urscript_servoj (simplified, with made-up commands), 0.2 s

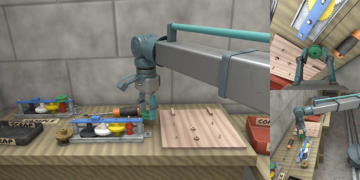R joints -32 92 202 202 0 -92 82, 783 459 44, 0 0 -100, 77 64 0, 43. Torso joints 634. Base. Camera 104 440 381, 93 8 -35, 7 -100 -5
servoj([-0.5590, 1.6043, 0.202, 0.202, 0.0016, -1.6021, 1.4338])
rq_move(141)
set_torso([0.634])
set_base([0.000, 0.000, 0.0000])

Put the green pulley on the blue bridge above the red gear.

servoj([-0.5760, 1.6582, 0.202, 0.202, 0.0011, -1.6565, 1.5738])
rq_move(165)
